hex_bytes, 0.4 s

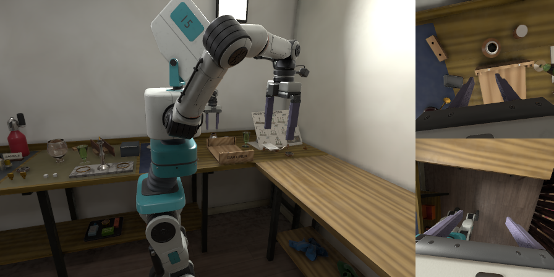R 247 195 727, 0 100 0, 25 0 -97, 128. L 37 407 1578, -1 100 0, 97 1 25, 63. Base. Camera 569, 0 30 95, 100 -1 0

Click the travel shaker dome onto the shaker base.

80080080080080080000080080080080080080081CB8E8007FB
